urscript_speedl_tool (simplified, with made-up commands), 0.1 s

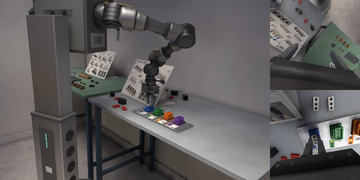R 99 446 1346, -1 100 0, 63 0 -78, 15. L -177 79 1735, 0 100 0, -89 0 46, 110. Base. Camera 503, 1 26 97, 100 -2 0

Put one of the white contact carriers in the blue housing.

right: speedl(in_tool([0.000, 0.000, 0.000, 0.00, 0.00, 0.00]), a=5)
right: rq_move(189)
left: speedl(in_tool([0.000, 0.000, 0.000, 0.00, 0.00, 0.00]), a=5)
left: rq_move(0)
set_base([0.000, 0.000, 0.00])
